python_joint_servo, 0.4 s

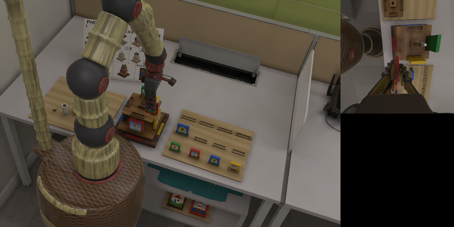R joints -7 -4 43 111 -1 31 -99, 431 47 247, -1 -1 -100, 96 29 -1, 11. Torso joints 311. Base. Camera -556 -586 1454, 60 33 -73, 56 -82 9
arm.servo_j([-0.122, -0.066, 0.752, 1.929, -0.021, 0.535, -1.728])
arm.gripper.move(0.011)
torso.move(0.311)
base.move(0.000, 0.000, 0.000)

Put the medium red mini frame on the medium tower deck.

arm.servo_j([-0.266, -0.028, 0.762, 1.903, 0.022, 0.516, -1.630])
arm.gripper.move(0.000)
